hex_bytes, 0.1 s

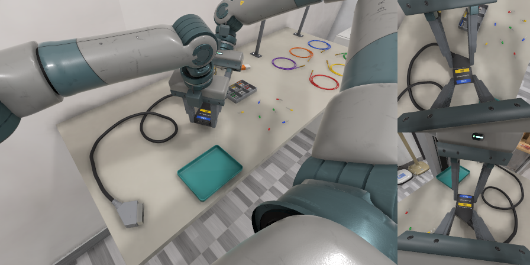R 33 402 482, -21 78 -59, -94 0 34, 49. L 13 406 425, 9 97 24, 95 0 -32, 54. Camera 449, 0 73 68, 100 0 0

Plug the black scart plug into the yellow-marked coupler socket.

80780A80583180D7C5B267FE7F27FF7E8805854A79
